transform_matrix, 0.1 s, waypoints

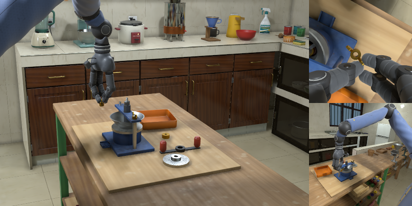R 670 80 162, 1 0 -100, -34 94 0, 0, tips 0 -6 176, 15 11 178, -15 8 177. Base. Camera 206 -1338 616, 41 86 -30, 90 -43 2
matrix: -0.940 -0.341 0.012 0.670 -0.341 0.940 0.001 0.080 -0.012 -0.003 -1.000 0.162; gripper: 0.000; thumb: 0.000 -0.006 0.176; index: 0.015 0.011 0.178; middle: -0.015 0.008 0.177
base: 0.000 0.000 0.000

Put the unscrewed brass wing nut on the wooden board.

matrix: -0.566 -0.824 0.005 0.624 -0.824 0.566 0.005 0.103 -0.007 -0.001 -1.000 0.086; thumb: 0.000 0.001 0.173; index: 0.015 0.004 0.175; middle: -0.015 0.005 0.175
base: 0.001 0.000 0.000
